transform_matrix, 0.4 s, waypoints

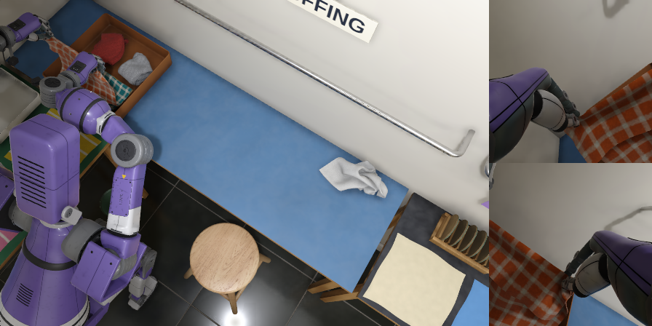R 582 225 1010, 42 12 -90, 91 2 42, 0, tips 16 41 124, 20 55 126, 1 51 125, -12 47 122. L 603 422 1035, 43 5 -90, -90 14 -42, 0, tips 16 -40 125, 21 -52 126, 6 -50 126, -12 -47 122. Base. Camera 156 -570 2126, 31 16 -93, 49 -87 1
right matrix: -0.070 0.906 0.416 0.582 0.992 0.021 0.122 0.225 0.102 0.422 -0.901 1.010; gripper: 0.000; thumb: 0.016 0.041 0.124; index: 0.020 0.055 0.126; middle: 0.001 0.051 0.125; ring: -0.012 0.047 0.122
left matrix: -0.103 -0.897 0.429 0.603 -0.990 0.136 0.048 0.422 -0.101 -0.420 -0.902 1.035; gripper: 0.000; thumb: 0.016 -0.040 0.125; index: 0.021 -0.052 0.126; middle: 0.006 -0.050 0.126; ring: -0.012 -0.047 0.122
base: 0.000 0.000 0.000

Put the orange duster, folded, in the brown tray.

right matrix: -0.056 0.928 0.369 0.671 0.993 0.014 0.114 0.216 0.100 0.373 -0.922 0.923; thumb: 0.020 0.075 0.104; index: 0.019 0.032 0.115; middle: 0.005 0.040 0.120
left matrix: -0.118 -0.914 0.389 0.695 -0.988 0.147 0.045 0.412 -0.098 -0.379 -0.920 0.947; thumb: 0.020 -0.079 0.103; index: 0.018 -0.028 0.114; middle: 0.005 -0.037 0.119; ring: -0.012 -0.048 0.122
